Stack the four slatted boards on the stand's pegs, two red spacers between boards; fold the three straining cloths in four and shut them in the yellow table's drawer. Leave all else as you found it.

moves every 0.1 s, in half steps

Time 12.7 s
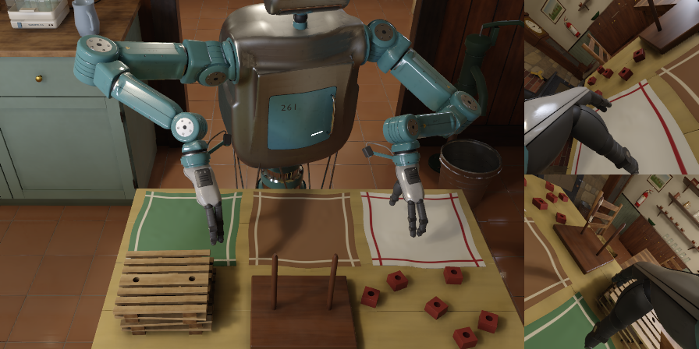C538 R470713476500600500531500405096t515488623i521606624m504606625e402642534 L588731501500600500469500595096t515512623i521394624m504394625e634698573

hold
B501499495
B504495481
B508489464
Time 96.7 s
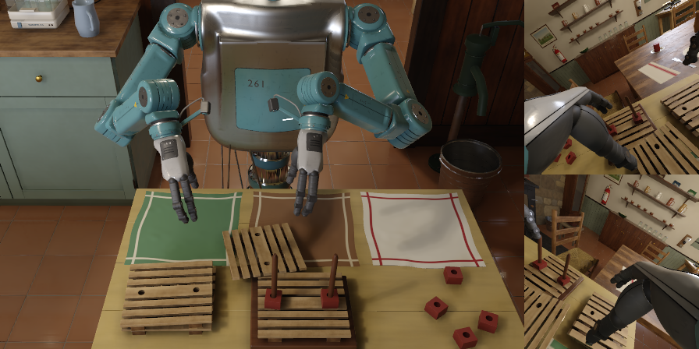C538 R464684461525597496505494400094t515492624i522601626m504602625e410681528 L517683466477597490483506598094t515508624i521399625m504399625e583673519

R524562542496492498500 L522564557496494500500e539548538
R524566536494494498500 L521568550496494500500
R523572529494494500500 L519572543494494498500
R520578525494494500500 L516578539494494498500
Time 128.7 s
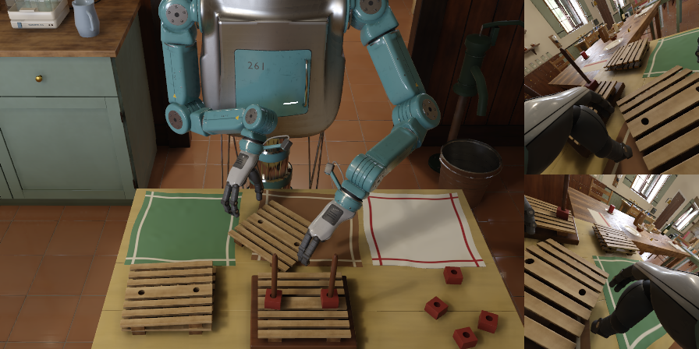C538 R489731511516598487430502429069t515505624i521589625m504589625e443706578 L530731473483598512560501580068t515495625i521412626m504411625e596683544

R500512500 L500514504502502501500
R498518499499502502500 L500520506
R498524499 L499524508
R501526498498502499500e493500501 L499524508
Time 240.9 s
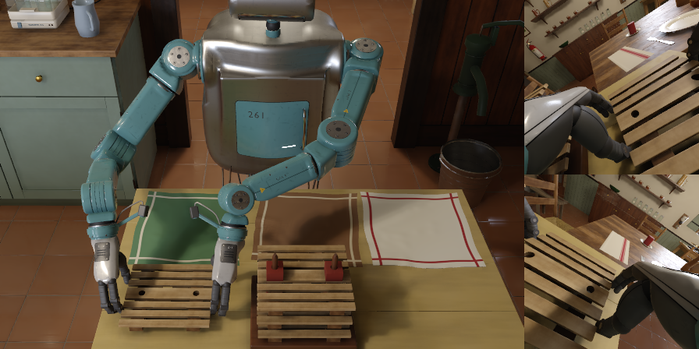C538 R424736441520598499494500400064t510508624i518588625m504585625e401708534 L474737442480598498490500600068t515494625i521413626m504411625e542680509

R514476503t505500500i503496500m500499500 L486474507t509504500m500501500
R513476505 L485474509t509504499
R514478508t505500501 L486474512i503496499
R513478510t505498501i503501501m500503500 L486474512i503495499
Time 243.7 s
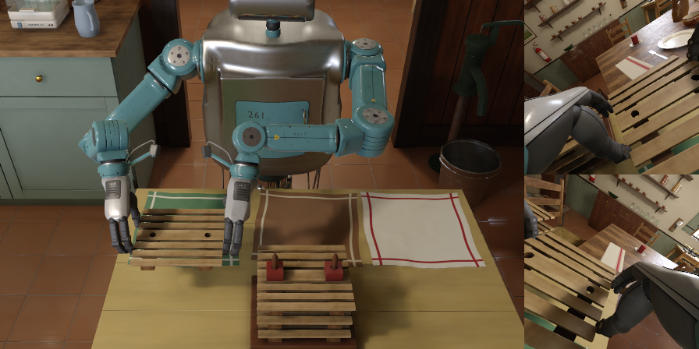C538 R430707458520598499493500400063t509507624i518587625m504584625e394702536 L481708459480598498490500600068t515494624i521412625m504411625e559668504

R526486511 L502484512
R526488511 L502484510
R527490509 L504484510i504490499
R528490510 L506484511t507510499
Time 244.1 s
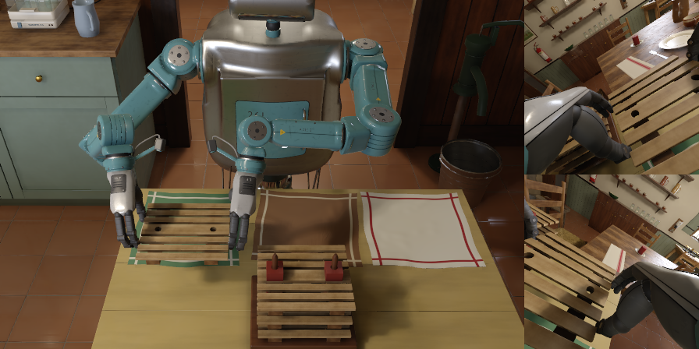C538 R433705460520598499493500400063t509507624i518587625m504584625e395701535 L484706460480598498490500600068t516494624i521412625m504411625e563667503

R530488510 L507484509
R531488509 L509484510i504490500
R531490509 L511486511
R531490509 L511488509t506510499
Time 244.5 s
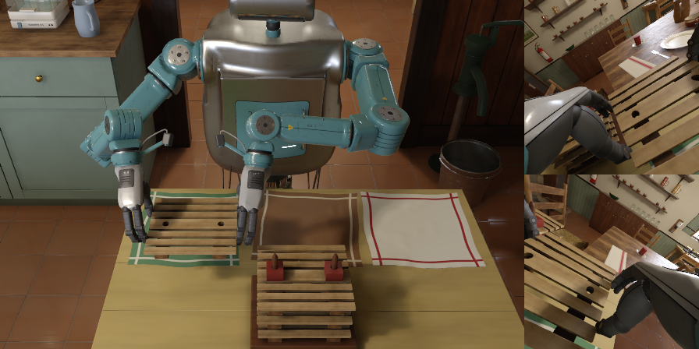C538 R438702462520598499493500400063t509507624i518587626m504584625e396701533 L489703462480598498490500600073t516498624i521408626m504411625e567667503

R529490508t506498500i503501500m500504500 L514488508
R530490506t506501500i503497500m500499500 L514486508t502496501i501502500m500502500
R530492506 L517486507t500484501i499510501m500505500
R530492506 L517488507t500474499i499517500m500508499
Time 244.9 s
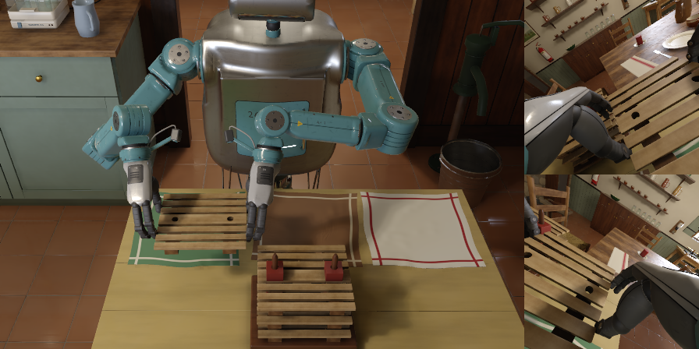C538 R443701463520598499494500400064t510506624i520586625m504584625e398701531 L494701463479598498490500600064t514491625i520410626m504415625e572666504

R528492505 L517492507t502475498i500518500m500507499
R524494504 L513492505t502487498m500502499
R521496502 L508494506t501502500i502503500m500498501
R516496502 L503494503t501509501i502497500m500496501
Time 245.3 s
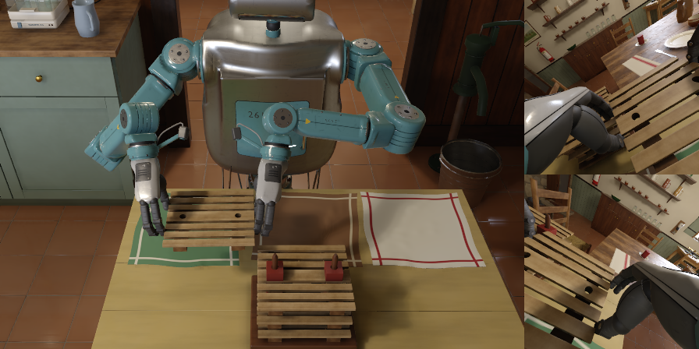C538 R446700463520598499494500400064t511506624i520585625m504583625e400700528 L497700464480598498490500600042t514476624i519421626m504418625e576666504

R514496502 Lt501512501i502495500m500496501
Lt502511501i502495500m500496500
Lt502499500i502506500m500511500
Li502506500
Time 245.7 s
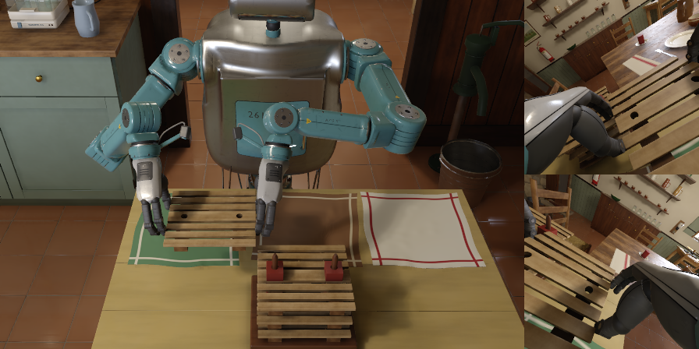C538 R447699463520598499494500400064t511506624i520586625m504583625e401700528 L498700464480598498490500600052t512484624i519418626m504416625e576666504

Lt503497500m500510500
Lt503510500i502493500m500489500
R511500500 Lt502511500m500486500
R515498500 L495496502t503499500i502503500m500499500
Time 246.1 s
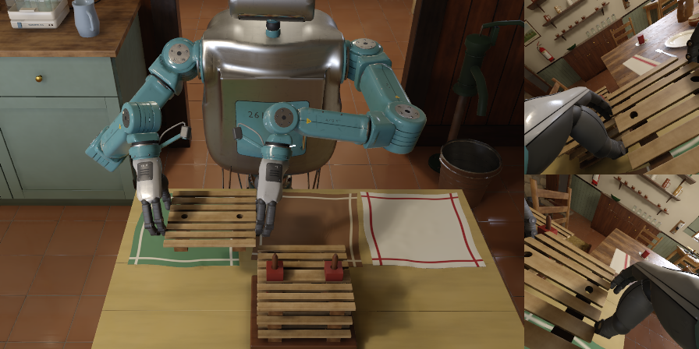C538 R447699463520598499493500400064t511506624i519586625m504583625e401700528 L498700464480598498490500600059t512488624i519415626m504414626e576666504

R518498499 L500496500m500510499
R522496500 L500494500
R524496499 L503494499t503497500m500505500
R527494498 L506492500
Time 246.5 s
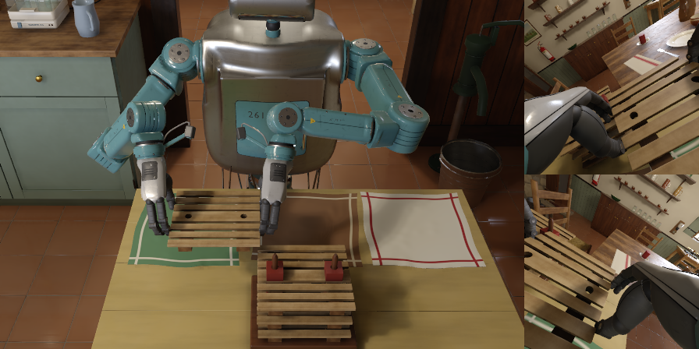C538 R449699463520598499493500400064t510506624i519586625m504583625e403700526 L500699464480598498490500599049t511485624i519417626m504425625e578666504

R529494499 L509492499
R531494498 L512492498
R531494498 L513490499
R529494497 L513490499
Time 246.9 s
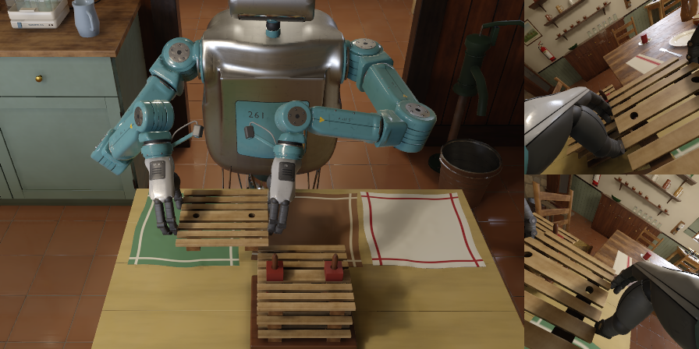C538 R454698462520598499493500400064t510506624i519586625m504583625e406700523 L505698463480598498490500599049t511485624i519418626m504425625e582666505

R529494499 L513492499
R527492498 L513492501
R528492496 L513490499500504500500
R529492497 L514490497
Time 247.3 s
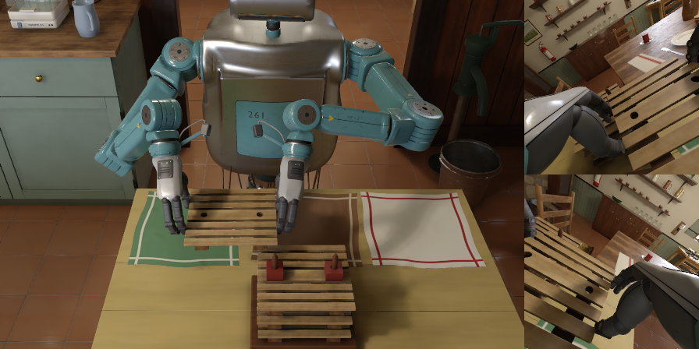C538 R459696462520598499494500400064t511506624i519586625m504583625e409699521 L509696462480598498490500600048t512485624i519418626m504426625e586665506

R529492499 L516490498
R529492499 L515490500
R527492498 L515490500
R527492498 L513490499
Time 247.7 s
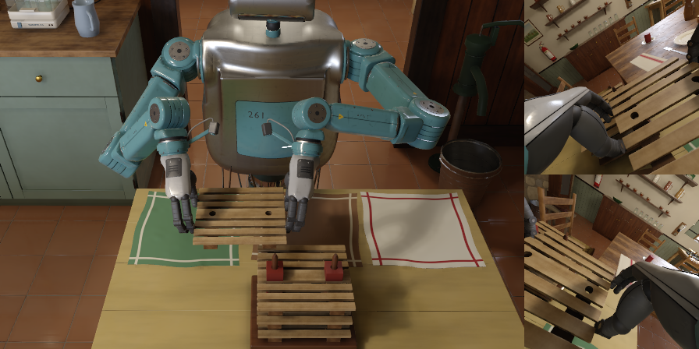C538 R463695461520598499494500400064t511506624i519586625m504583625e412698518 L514695462480598498490500600048t512485624i519419626m504426625e590665507

R527490498 L513490499
R527490498 L515488500
R529490499 L515488500
R529492499 L516490498
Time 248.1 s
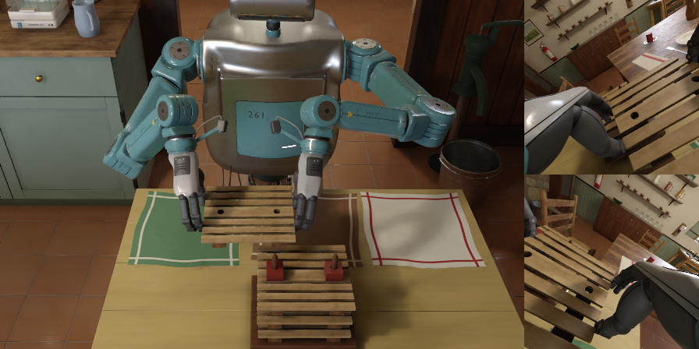C538 R468693461520598499494500400064t511506624i520586625m504583625e416696516 L518693461480598498490500600048t512485624i519419626m504426625e593665509

R527492498 L516490498
R525490497 L515490500
R525490497 L515490500
R528492496 L514490497
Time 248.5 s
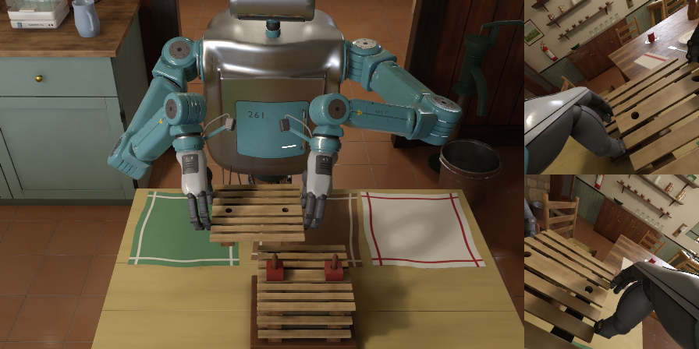C538 R472691460520598499494500400064t511506624i520586625m504583625e419695513 L523692460480598498490500600047t513484624i519419626m504426625e597664510

R528494496 L514490497
R526494495 L514492497
R526494495 L512494496
R526494495 L513494495
